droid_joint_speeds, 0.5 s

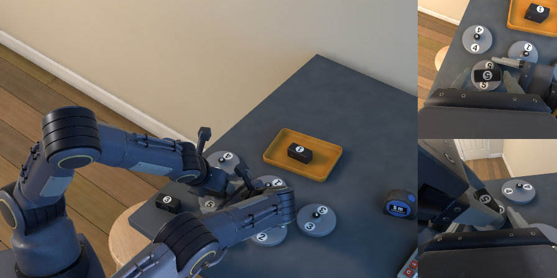R joints -28 84 -3 47 46 72 65, 462 258 887, -49 70 -52, 82 57 0, 89. L joints -57 51 -67 119 1 18 56, 456 265 927, 30 40 -86, 79 -61 0, 74. Torso joints 524. Camera 357 -824 2162, 7 71 -70, 97 -20 -11

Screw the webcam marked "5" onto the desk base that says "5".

[0.00, 0.00, 0.00, 0.00, 0.00, 0.00, 0.00, 0.34, -0.01, 0.08, -0.01, -0.08, 0.02, 0.15, 0.22, 0.57, 0.000]
